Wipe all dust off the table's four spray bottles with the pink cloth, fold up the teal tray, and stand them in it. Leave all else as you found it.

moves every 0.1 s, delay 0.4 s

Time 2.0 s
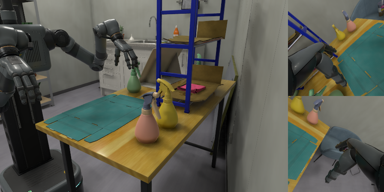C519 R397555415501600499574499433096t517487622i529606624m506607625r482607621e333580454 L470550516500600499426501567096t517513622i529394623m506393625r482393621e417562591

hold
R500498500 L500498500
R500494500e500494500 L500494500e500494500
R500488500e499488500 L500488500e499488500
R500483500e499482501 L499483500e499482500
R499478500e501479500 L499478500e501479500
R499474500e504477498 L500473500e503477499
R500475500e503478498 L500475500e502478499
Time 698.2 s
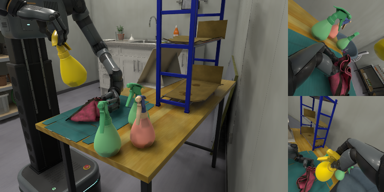C519 R425510430528591531595470504010t515527625i524554626m506554625r487551621e304506416 L448585461434513426425479563004t514473623i523453624m506452624r488454620e426537584

R494504496491467485500
R496502497494476490500
R497500499497487495500t506544481m500486493r500495498
hold
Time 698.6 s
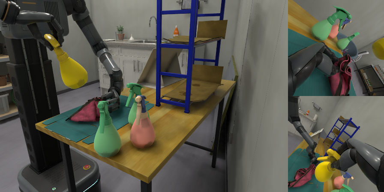C519 R421513428532588534564453561010t515527625i524554626m506554625r487552621e312513417 L448585461434513426425479563004t514473623i523453624m506452624r488454620e426537584

hold
hold
hold
R506499507498506505500
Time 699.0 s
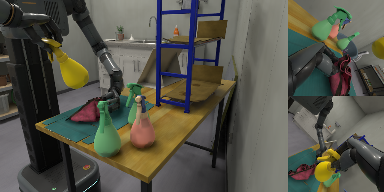C519 R419515426534586538530452582010t515527625i524554626m506554626r487552622e321514415 L448585461434513426425479563004t514473623i523453624m506452624r488454620e426536584

R513499514497513511500
R520500522494521517500
R525503528492528521500
R529507531489532522500
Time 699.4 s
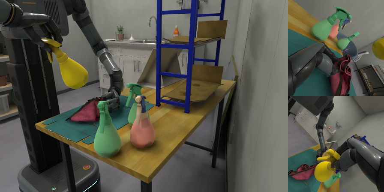C519 R420515426533587537532453582010t515528625i524554626m506555626r487552622e321513415 L448585461434513426425479563004t514473623i523453624m506452624r488454620e426537584

R528510530488531519500
R524509525489526513500
R518507519491520509500
R509503510495511504500
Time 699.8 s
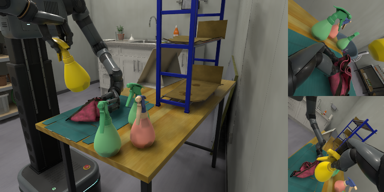C519 R428517435516597519568475569010t515528625i524554626m506555626r487552622e324506409 L448585461434513426425479563004t514473623i523453624m506452624r488454620e426537584

hold
hold
R499499500
hold
